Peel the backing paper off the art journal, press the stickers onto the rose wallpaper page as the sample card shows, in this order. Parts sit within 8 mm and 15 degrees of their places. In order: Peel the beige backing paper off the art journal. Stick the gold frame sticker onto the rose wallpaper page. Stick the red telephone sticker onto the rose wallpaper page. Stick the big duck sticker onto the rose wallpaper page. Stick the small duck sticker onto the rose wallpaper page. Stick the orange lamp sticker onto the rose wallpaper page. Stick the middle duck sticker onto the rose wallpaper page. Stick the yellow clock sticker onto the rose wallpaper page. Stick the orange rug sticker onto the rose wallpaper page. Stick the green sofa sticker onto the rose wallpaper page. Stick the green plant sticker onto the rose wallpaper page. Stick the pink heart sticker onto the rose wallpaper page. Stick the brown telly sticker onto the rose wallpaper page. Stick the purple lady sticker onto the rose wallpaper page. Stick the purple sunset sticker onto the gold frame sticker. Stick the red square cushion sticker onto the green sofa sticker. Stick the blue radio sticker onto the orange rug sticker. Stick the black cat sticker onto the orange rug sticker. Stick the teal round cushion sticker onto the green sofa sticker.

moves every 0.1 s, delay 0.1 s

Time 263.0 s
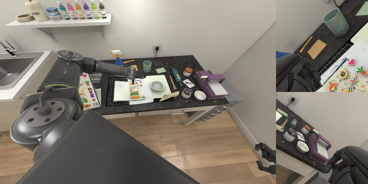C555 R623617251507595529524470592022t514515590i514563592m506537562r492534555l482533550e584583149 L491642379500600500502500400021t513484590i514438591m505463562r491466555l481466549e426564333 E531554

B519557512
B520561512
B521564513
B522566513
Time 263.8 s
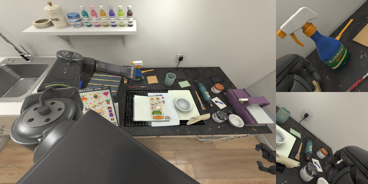C555 R623617250508596529524470592022t514515590i514563592m506537562r492534555l482533550e587582145 L491642378500600500502500400021t513484590i514438591m505463562r491466555l481466549e430564329 E531554

B518553511
B516547510
B514540508
B511533507
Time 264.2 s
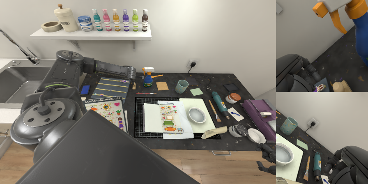C555 R623616250508596528524471592022t514515590i514563592m506537562r492534555l482533550e585582148 L491642378501600500502500400021t513484590i514438591m505463562r491466555l481466549e427564331 E531554

B508524505
B505515503
hold
hold
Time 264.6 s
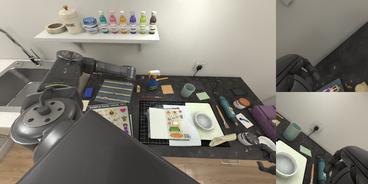C555 R623616250508596528524470592022t514515590i514563592m506537562r492534555l482533550e585582147 L492642378501600500502500400021t513484590i514438591m505463562r491466555l481466549e428564331 E531554

hold
hold
hold
hold
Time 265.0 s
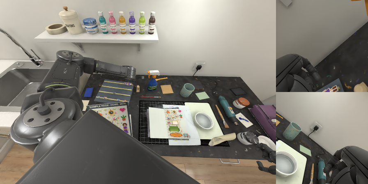C555 R623617251507595529524470592022t514515590i514563592m506537562r492534555l482533550e584583149 L491642378500600500502500400021t513484590i514438591m505463562r491466555l481466549e427564332 E531554

L496503503500501500500
L494506506500502500500
L489513514500504500500
L484521521500506500500
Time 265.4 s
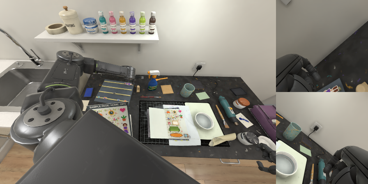C555 R623617251508595529524470592022t514515590i514563592m506537562r492534555l482533550e585582149 L490643380500600500500500400021t513484590i514438591m505463562r491466555l481466549e427564332 E531554

L477528528500509500500
L473532532500510500500
L471532530500510500500
L473528526501509500500
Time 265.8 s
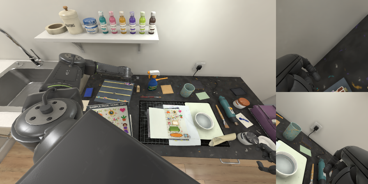C555 R623617251508595529524470592022t514515590i514563592m506537562r492534555l482533550e585582149 L484652388500600499491499400021t513484590i514438591m505463562r491466555l481466549e427567331 E531554

L479521519501508500500
L485514513
L491508507501503500500
hold
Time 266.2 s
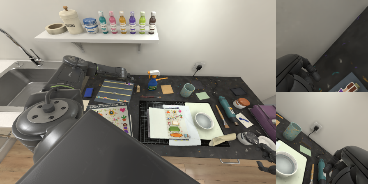C555 R623617251508595529524470592022t514515590i514563592m506537562r492534555l482533550e585582148 L477659395500600499483499401021t513484590i514438591m505463562r491466555l481466549e428570331 E531554

hold
hold
hold
L499505499
L499511499e507504502
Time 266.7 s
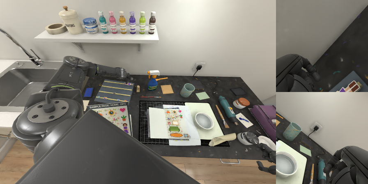C555 R623617251508596529524470592022t514515590i514563592m506537562r492534555l482533550e585582149 L477660395500600500483500402021t513484590i514438591m505463562r491466555l481466549e428571331 E531554

L499520499
L499526500
L499528500
L499525500
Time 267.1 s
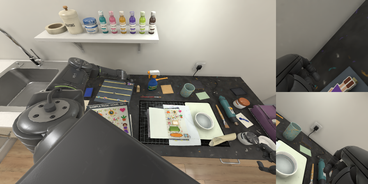C555 R623616251508596529524470592022t514515590i514563592m506537562r492534555l482533550e585582149 L476666395500600500483500402021t513484590i514438591m505463562r491466555l481466549e431573332 E531554

L499519499
L500513499
L500508499
hold
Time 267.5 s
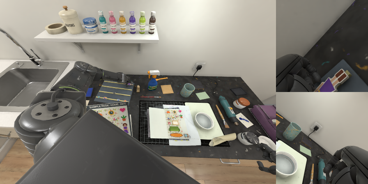C555 R623616251508596529524470592022t514515590i514563592m506537562r492534555l482533550e585582148 L476672395500600500482500402021t513484590i514438591m505463562r491466555l481466549e435577331 E531554

hold
Lt500497500i500503500l501501501
Lt501495500i501505500
hold
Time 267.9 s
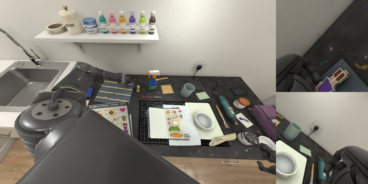C555 R623616251508596529524470592022t514515590i514563592m506537562r492534555l482533550e585582148 L477673395500600500483500402019t513483590i514439591m505463562r491466556l482467550e435578331 E531554

Lt501497500i501505500
Lt500502500i500505500
Li500505500
Lt500500499i500501499
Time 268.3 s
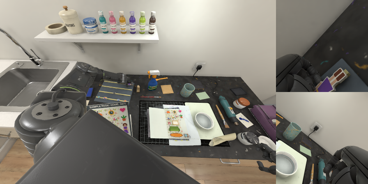C555 R623616251508596529524470592022t514515590i514563592m506537562r492534555l482533550e585582149 L477673396500600500483500402015t514482591i514445592m505463562r491466556l482467550e435578331 E531554

Lt500496499i500503498m500500499r500500499l500500499
Lt500493498i501505497m500500497r500500497l500500498
Ll501500498
Lt500494499i501507498m500500497l501500498
Lm500500497r500500498l501499498
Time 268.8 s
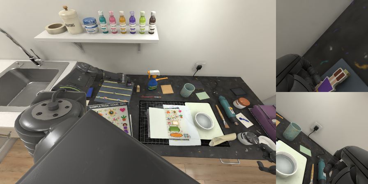C555 R623616251508595529524470592022t514515590i514563592m506537562r492534555l482533550e585582149 L476673395500600500483500402013t514479590i515445591m506463560r491466553l482467548e435578331 E531554

Lr500500498
Lm500500497r500500498l500500498
Lr500500498l500500498
Lt500494497m500500498r500500498
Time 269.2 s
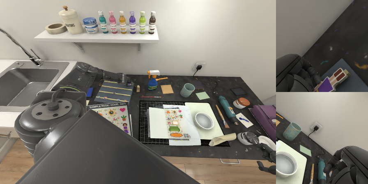C555 R623616251508595529524470592022t514515590i514563592m506537562r492534555l482533550e585582149 L476673395500600500483500402012t514479591i514445592m506463555r492466550l482467545e435578331 E531554

L499499499m500500498r500500498l500500498
L499494499
L499486499
L501473498m500499499r500499499l500499499
L503461495500501499500
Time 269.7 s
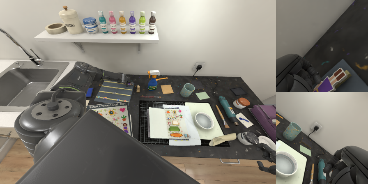C555 R623616251508596529524470592022t514515590i514563592m506537562r492534555l482533550e585582148 L476671395500600500483500402012t514478591i514445592m506463554r492466549l482467543e433576331 E531554

L510455487500506499500e477471500
L519456476500513500500e478471499
L529463465500519500500r500499499l500499500e483476499
L537470456500523500500
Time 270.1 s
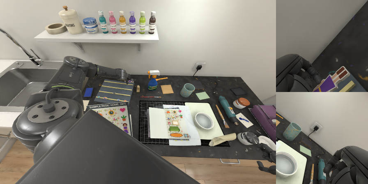C555 R623616251508595529524470592022t514515590i514563592m506537562r492534555l482533550e585582148 L479659392500600500478500403012t514478590i514445592m506462553r492465548l482466543e427569331 E531554

L543477450499525500500
L547482447499526500500
L550487445499526500500
L552490445500526499500e512498506
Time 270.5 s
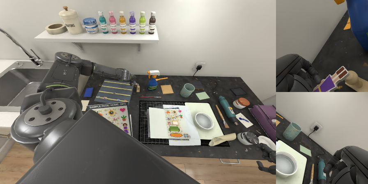C555 R623617251508596529524470592022t514515590i514563592m506537562r492534555l482533550e585582149 L492651378500600500454500411012t514478590i514445592m506462553r492464547l482465543e424565331 E531554

L554493445500525499500
L555496445500524500500
L555499445499523500500
L555502446499523500500
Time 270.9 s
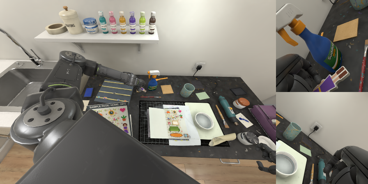C555 R623617251508596529524470592022t514515590i514563592m506537562r492534555l482533550e585583149 L511648359500600501429500429012t514478590i514445592m506462553r492464547l482465543e431566333 E531554

L555504446499522499500e541509510
L555506447500521499500
L556507448500520499500
L556509449500519500500
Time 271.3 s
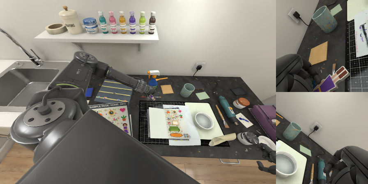C555 R623617251508596529524470592022t514515590i514563592m506537562r492534555l482533550e585582149 L526650344500600500416500446012t514478590i514445592m506462553r492464547l482465543e441568336 E531554

L556510450500519500500e556512501
L556511450500518500500e559513497
L556513450500518499500e560513493
L556514450500517499500
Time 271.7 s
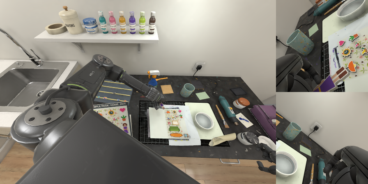C555 R623617251508596529524470592022t514515590i514563592m506537562r492534555l482533550e584582149 L546653326500600500406500467012t514478590i514445592m506462553r492464547l482465543e463574336 E531554

L556515451500517499500
L556516451500516499500
L555517453500516499500e563512474
L553517455500515499500
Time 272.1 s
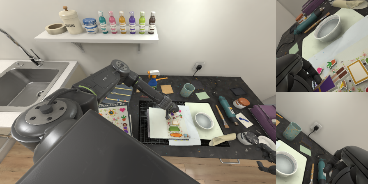C555 R623617251508596529524470592022t514515590i514563592m506537562r492534555l482533550e584582149 L564659311500600500401500485012t514478590i514445592m506462553r492464547l482465543e482578330 E531554

L547515460500513499500
L540512466500511499500
L530509474500508499500
L520506482500506499500
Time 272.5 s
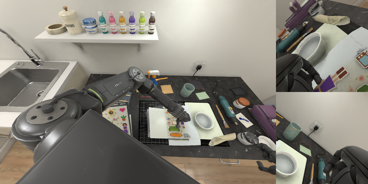C555 R623617251507596529524470592022t514515590i514563592m506537562r492534555l482533550e584582149 L578663300500600500400500498012t514478590i514445592m506462553r492464547l482465543e495580323 E531554

L511503490
Lt501496499
hold
hold
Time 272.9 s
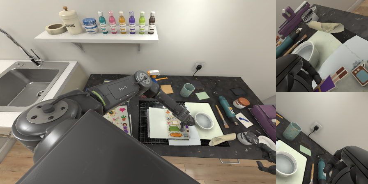C555 R623617251507595529524470592022t514515590i514563592m506537562r492534555l482533550e584583149 L583665295500600500400500503012t514478591i514445592m506462553r492464547l482465543e500581318 E531554

L499499499t500496498i502508496
hold
hold
L498502501
